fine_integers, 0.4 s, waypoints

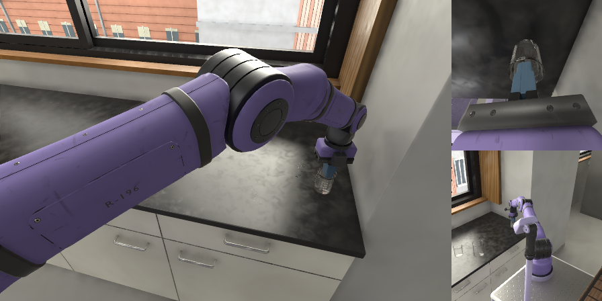R 908 -573 79, 0 0 -100, 20 -98 0, 0. Camera 298 -413 578, 77 20 -61, 25 -97 0
90808,-57342,7872,31215,3179,-20,0

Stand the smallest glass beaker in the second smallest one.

90752,-57322,7520,31210,3184,-19,2100
